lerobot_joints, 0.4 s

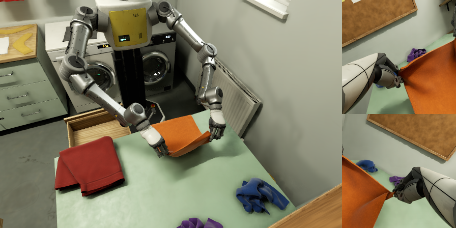R joints 78 35 -105 66 -2 -23 125, 864 -62 960, 37 24 -90, 90 16 41, 0, tips 19 50 133, 28 58 137, 6 47 131, -11 51 131. L joints 51 41 -60 70 26 -22 57, 866 211 936, 36 -24 -90, -90 16 -41, 0, tips 19 -52 133, 28 -60 137, 5 -41 130, -11 -51 132. Torso joints 786. Base. Camera 1276 -240 1748, -59 29 -75, 39 92 5
{"right_j1.pos": 77.6, "right_j2.pos": 35.4, "right_j3.pos": -105.4, "right_j4.pos": 66.4, "right_j5.pos": -1.5, "right_j6.pos": -22.5, "right_j7.pos": 124.9, "right_grip.pos": 0, "right_thumb_x.pos": 18.6, "right_thumb_y.pos": 50.4, "right_thumb_z.pos": 132.7, "right_index_x.pos": 27.6, "right_index_y.pos": 58.4, "right_index_z.pos": 137.0, "right_middle_x.pos": 6.2, "right_middle_y.pos": 46.6, "right_middle_z.pos": 131.4, "right_ring_x.pos": -11.1, "right_ring_y.pos": 51.0, "right_ring_z.pos": 131.0, "left_j1.pos": 51.4, "left_j2.pos": 40.6, "left_j3.pos": -59.7, "left_j4.pos": 69.8, "left_j5.pos": 25.7, "left_j6.pos": -22.4, "left_j7.pos": 57.0, "left_grip.pos": 0, "left_thumb_x.pos": 18.9, "left_thumb_y.pos": -51.9, "left_thumb_z.pos": 132.8, "left_index_x.pos": 27.7, "left_index_y.pos": -60.4, "left_index_z.pos": 137.5, "left_middle_x.pos": 5.4, "left_middle_y.pos": -40.9, "left_middle_z.pos": 129.6, "left_ring_x.pos": -11.2, "left_ring_y.pos": -51.3, "left_ring_z.pos": 131.6, "t1.pos": 786.2, "forward.pos": 0.0, "left.pos": 0.0, "turn_left.pos": 0.0}

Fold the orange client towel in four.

{"right_j1.pos": 77.5, "right_j2.pos": 39.1, "right_j3.pos": -105.5, "right_j4.pos": 75.6, "right_j5.pos": -2.7, "right_j6.pos": -28.1, "right_j7.pos": 125.2, "right_grip.pos": 0, "right_thumb_x.pos": 23.5, "right_thumb_y.pos": 86.4, "right_thumb_z.pos": 110.3, "right_index_x.pos": 18.2, "right_index_y.pos": 28.4, "right_index_z.pos": 122.8, "right_middle_x.pos": 5.4, "right_middle_y.pos": 42.0, "right_middle_z.pos": 128.1, "right_ring_x.pos": -11.1, "right_ring_y.pos": 50.9, "right_ring_z.pos": 131.0, "left_j1.pos": 46.8, "left_j2.pos": 43.0, "left_j3.pos": -56.6, "left_j4.pos": 78.3, "left_j5.pos": 21.0, "left_j6.pos": -26.4, "left_j7.pos": 59.6, "left_grip.pos": 0, "left_thumb_x.pos": 23.9, "left_thumb_y.pos": -87.7, "left_thumb_z.pos": 110.3, "left_index_x.pos": 17.9, "left_index_y.pos": -29.0, "left_index_z.pos": 122.1, "left_middle_x.pos": 4.8, "left_middle_y.pos": -39.5, "left_middle_z.pos": 128.1, "left_ring_x.pos": -11.2, "left_ring_y.pos": -51.8, "left_ring_z.pos": 131.6, "t1.pos": 786.4, "forward.pos": 28.6, "left.pos": 2.4, "turn_left.pos": -0.1}
